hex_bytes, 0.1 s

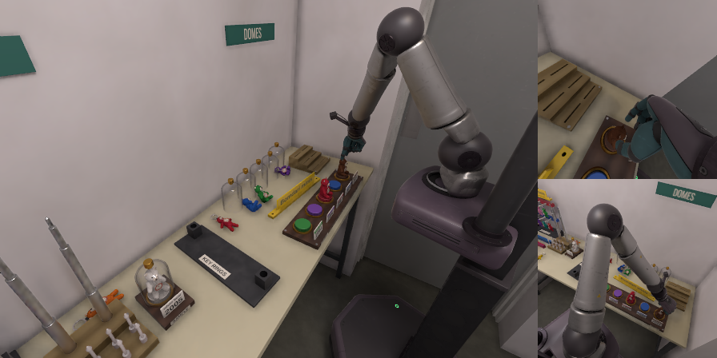R 332 523 1015, -21 98 4, 57 8 82, 24, tips 15 20 124, 15 74 125, 6 44 74, -10 40 66, -22 39 59. Base. Camera 1499, 0 54 84, 100 0 0

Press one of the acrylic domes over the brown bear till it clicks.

8038047FC800800800BF2800800800800800800800800800800800800800800800800800800
